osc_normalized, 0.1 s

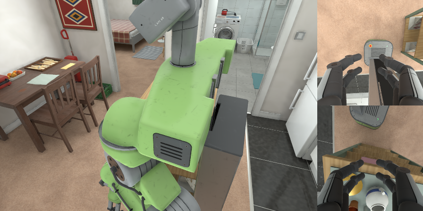R 149 -450 958, 1 -2 -100, 94 34 0, 28, tips 18 -22 147, 18 22 146, -18 22 146, -18 -21 146. L 238 136 939, 0 0 -100, 0 -100 0, 40, tips 18 28 146, 18 -28 146, -18 -28 146, -18 28 146. Base. Camera -101 447 1794, 34 -74 -58, -91 -41 -2

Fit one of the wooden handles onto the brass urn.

[0.000, 0.000, 0.000, 0.000, 0.000, 0.000, 0.54, 0.000, 0.000, 0.000, 0.000, 0.000, 0.000, 0.000, 0.000, 0.000, 0.000, 0.000, 0.000, 0.000, 0.000, 0.000, 0.000, 0.000, 0.000, 0.37, 0.000, 0.000, 0.000, 0.000, 0.000, 0.000, 0.000, 0.000, 0.000, 0.000, 0.000, 0.000, -0.117, -0.045, 0.047]
